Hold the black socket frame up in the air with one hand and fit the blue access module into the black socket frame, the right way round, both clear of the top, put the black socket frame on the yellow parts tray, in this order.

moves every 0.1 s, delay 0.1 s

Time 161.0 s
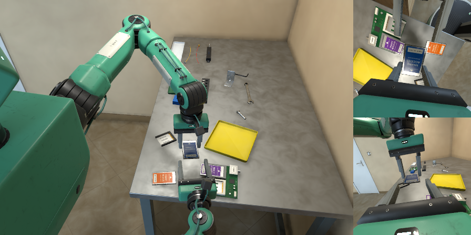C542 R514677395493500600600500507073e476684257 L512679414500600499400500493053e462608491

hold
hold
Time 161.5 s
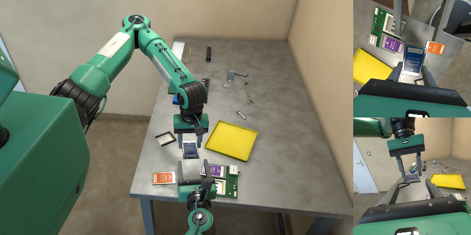C542 R514678395493500600600500507073e477684257 L512679414500600499400500494053e462608491

R497500512499500501500
R497500513499501501500
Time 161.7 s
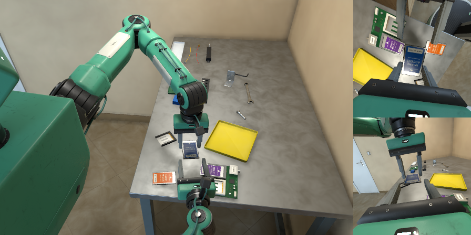C542 R513678396493501600600501507066e477683257 L512679414500600499400500494053e462608491

R498499512
R498500509500500500500
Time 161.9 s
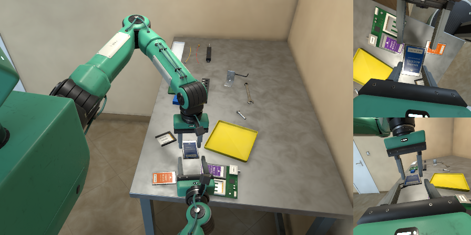C542 R513678400493502600600502507066e478682261 L512679414500600499400500494053e462608491

R498499506
R499499504
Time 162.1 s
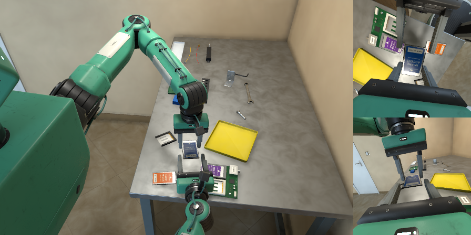C542 R513678402493501600600502507066e478683262 L512679414500600499400500494053e462608491

R499499502500500500500
R499499501
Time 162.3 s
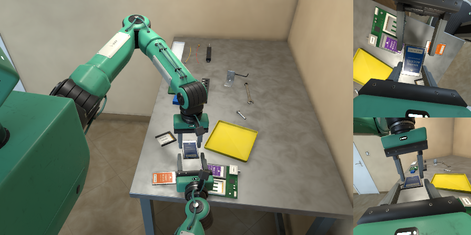C542 R513678403493501600600502507066e479683263 L512679414500600499400500494053e462608491

hold
R499499500500500500460
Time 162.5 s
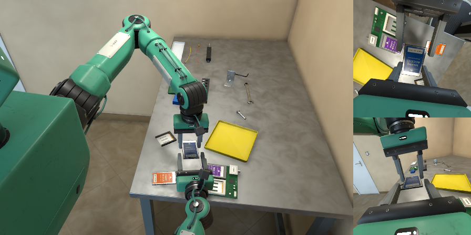C542 R513678403493501600600502507066e479683263 L512679414500600499400500494053e462608491

R499499499500500500460
R498499499500500500460
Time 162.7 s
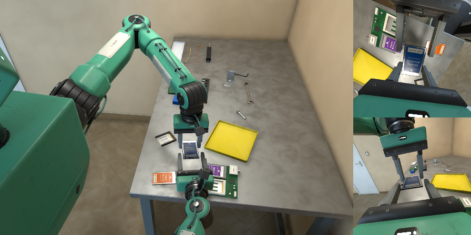C542 R513678403493501600600502507053e479683263 L512679414500600499400500494053e462608491

R498499499500500500490
R499498499500500500490
